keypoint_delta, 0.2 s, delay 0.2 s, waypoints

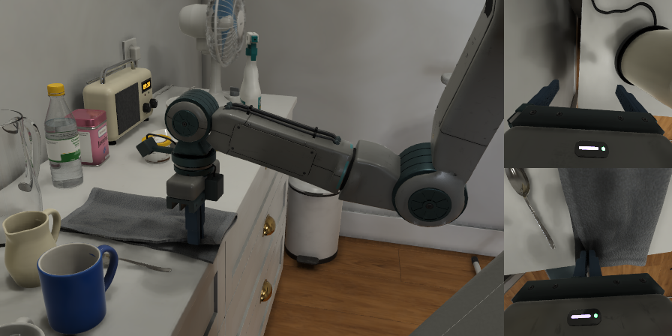R -83 437 718, 0 100 0, 30 0 95, 4. L -422 308 -5, 0 100 0, 22 0 98, 110. Camera 1266, 1 40 92, 100 -3 0

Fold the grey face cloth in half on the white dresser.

R501500500491500472507500526 L500500500501500500501500500
